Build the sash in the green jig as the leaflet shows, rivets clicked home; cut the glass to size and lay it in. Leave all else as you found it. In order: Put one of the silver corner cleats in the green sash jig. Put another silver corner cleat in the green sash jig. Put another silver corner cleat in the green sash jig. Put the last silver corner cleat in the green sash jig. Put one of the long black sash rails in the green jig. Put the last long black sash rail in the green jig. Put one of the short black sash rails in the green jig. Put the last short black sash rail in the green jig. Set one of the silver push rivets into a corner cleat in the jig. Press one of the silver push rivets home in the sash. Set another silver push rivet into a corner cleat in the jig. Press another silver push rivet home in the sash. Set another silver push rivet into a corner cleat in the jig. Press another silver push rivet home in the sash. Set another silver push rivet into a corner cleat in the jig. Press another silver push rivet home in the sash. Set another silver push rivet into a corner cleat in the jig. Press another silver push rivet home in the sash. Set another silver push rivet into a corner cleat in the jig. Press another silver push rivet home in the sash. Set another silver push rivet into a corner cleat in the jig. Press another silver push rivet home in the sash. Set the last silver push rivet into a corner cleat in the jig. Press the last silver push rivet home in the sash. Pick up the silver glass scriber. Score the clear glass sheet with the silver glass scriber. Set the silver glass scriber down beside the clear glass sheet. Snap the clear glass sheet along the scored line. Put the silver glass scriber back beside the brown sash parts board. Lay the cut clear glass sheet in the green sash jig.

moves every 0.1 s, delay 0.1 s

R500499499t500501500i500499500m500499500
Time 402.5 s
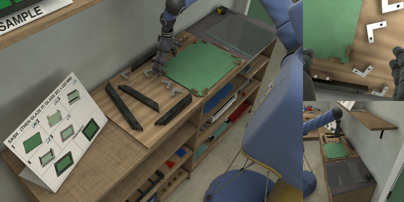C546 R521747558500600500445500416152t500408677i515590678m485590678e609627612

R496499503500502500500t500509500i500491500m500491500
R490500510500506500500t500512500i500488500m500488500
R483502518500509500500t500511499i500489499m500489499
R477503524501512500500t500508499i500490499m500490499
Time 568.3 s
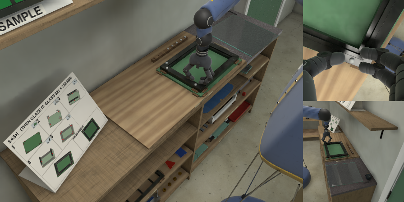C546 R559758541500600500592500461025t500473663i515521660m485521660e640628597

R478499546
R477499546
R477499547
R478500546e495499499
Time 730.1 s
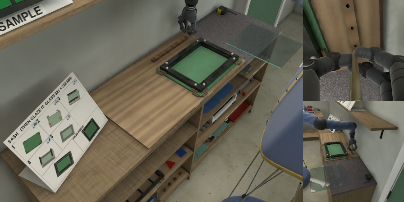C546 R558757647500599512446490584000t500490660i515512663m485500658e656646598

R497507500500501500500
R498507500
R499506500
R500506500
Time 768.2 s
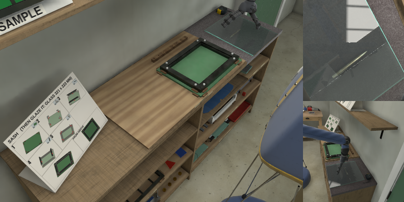C546 R644757658483597481402482493152t500381657i515619660m485619660e718640588

R501495487488540496500
R500495484486538497500
R502498478483534500500
R502501472479523507500
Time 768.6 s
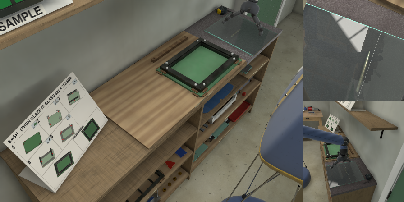C546 R644756651476594474415493553152t500381657i515619660m485619660e722639587

R503504466477512515500
R502506464477505521500
R503507464478501524500
R503506467481499522500
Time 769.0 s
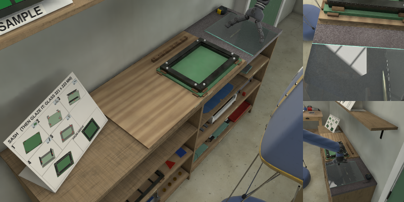C546 R644758635448568449427495569152t500381657i515619660m485619660e727642584

R502505472484500519500
R502504479489500514500
R502502486493500509500
R501500492
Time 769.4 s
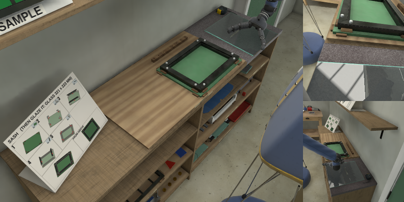C546 R644759627437548439428492569152t500381657i515619660m485619660e726644584

hold
hold
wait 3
R500499497
hold
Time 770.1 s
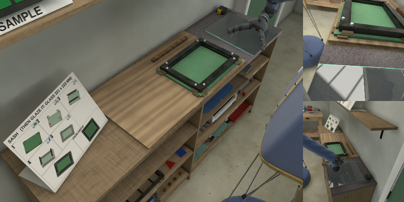C546 R644760626435545439429492570152t500381657i515619660m485619660e726645584

R499499497
hold
hold
hold
B502497500
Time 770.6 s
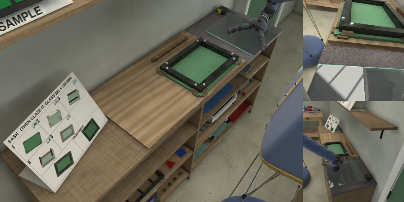C546 R644760626435545439429492570152t500381657i515619660m485619660e726645584

B506491500
B511484500
B515479500
B518474500
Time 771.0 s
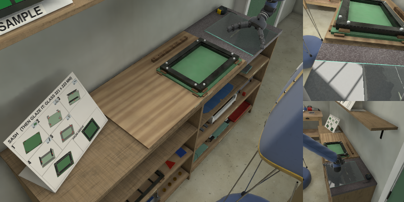C546 R644760633435545439429492570152t500381657i515619660m485619660e725646592

B521469500
B523467500
B524466500
B524466500
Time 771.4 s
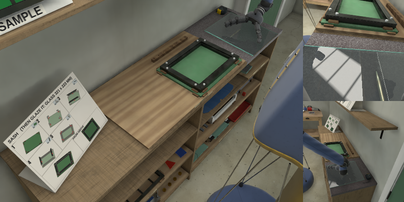C546 R643760651435545439429492570152t500381657i515619660m485619660e725645609

B522468500
B520471500
B517475500
B513481500
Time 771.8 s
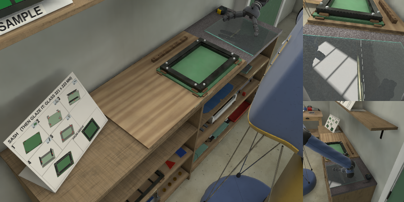C546 R643760665435545439429492570152t500381657i515619660m485619660e725645622

B509487500
hold
hold
hold
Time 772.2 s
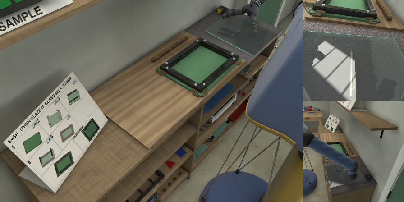C546 R642760670435545439428492569152t500381657i515619660m485619660e725645629

hold
hold
hold
hold
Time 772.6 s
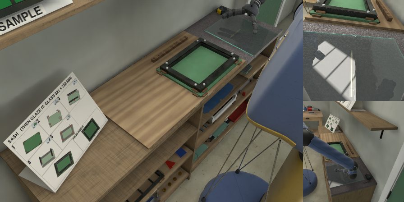C546 R642760670435545439429492570152t500381657i515619660m485619660e725645629

hold
R499506498
R499516499
R498518499
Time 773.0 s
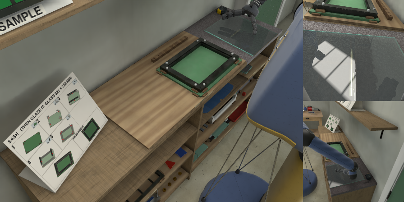C546 R642763670435545438428492569152t500381657i515619660m485619660e723647630

R499516499
R500512498
R501508498
R502507498500500500500
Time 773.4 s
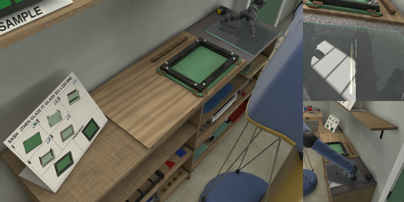C546 R642769671435545438428492569152t500381657i515619660m485619660e720650630

R501509498
R501512498
R501514498
Rm500498501
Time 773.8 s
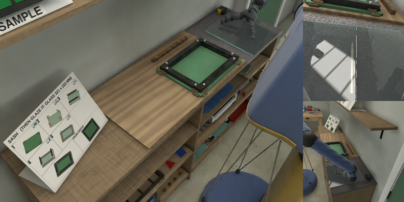C546 R642769670435546439428491569152t500381656i515619660m485620659e719651631

hold
hold
Rt500501500m500498501
R501515498498500499500m500498501
